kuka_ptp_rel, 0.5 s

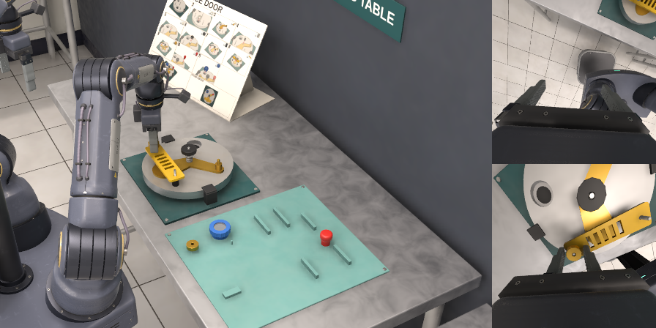R joints -54 61 -26 69 8 66 73, 468 131 86, 0 0 -100, -62 -78 0, 36. L joints -30 -28 -13 107 -26 105 13, 219 312 309, 0 0 -100, 0 -100 0, 110. Torso joints 511. Base. Camera -436 -1137 1172, 56 57 -60, 72 -70 1

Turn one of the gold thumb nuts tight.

R: PTP_REL {A1 7.61, A2 -1.93, A3 14.83, A4 -0.24, A5 -13.89, A6 0.25, A7 -55.93}
